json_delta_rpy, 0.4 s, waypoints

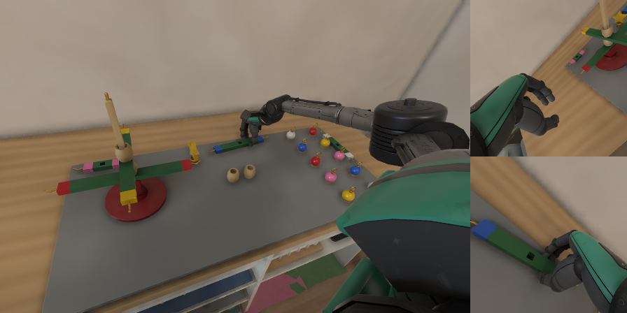R 582 -556 27, -1 1 -100, 98 -21 -1, 23, tips 15 26 124, 24 64 126, 6 64 126, -10 40 61, -21 39 55. L 524 200 308, 1 -1 -100, -85 52 -1, 26, tips 15 -27 124, 24 -67 125, 6 -68 125, -10 -40 66, -22 -39 60. Base. Head -40 34. Camera 135 -57 517, 54 -53 -65, -64 -77 10

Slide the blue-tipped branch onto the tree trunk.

{"right": {"position": {"x": 2.9, "y": 9.0, "z": 45.9}, "rotation": {"roll": 0.1, "pitch": 0.1, "yaw": 0.0}, "grip": 0.09, "thumb": {"thumb_x": 1.1, "thumb_y": 16.8, "thumb_z": -4.6}, "index": {"index_x": -1.0, "index_y": -9.0, "index_z": -2.9}, "middle": {"middle_x": -0.6, "middle_y": -8.3, "middle_z": -3.1}, "ring": {"ring_x": 0.0, "ring_y": 0.9, "ring_z": -3.9}, "little": {"little_x": -0.2, "little_y": 0.9, "little_z": -2.7}}, "left": {"position": {"x": 0.1, "y": -0.2, "z": 0.1}, "thumb": {"thumb_x": 0.3, "thumb_y": 0.8, "thumb_z": 0.5}, "index": {"index_x": 0.0, "index_y": -0.2, "index_z": 0.5}, "ring": {"ring_x": -0.1, "ring_y": -0.1, "ring_z": -0.2}, "little": {"little_x": 0.2, "little_y": 0.0, "little_z": 0.1}}, "base": {"forward": 0.1, "left": -0.1, "turn_left": 0.0}, "head": {"pan": 0.0, "tilt": -0.1}}
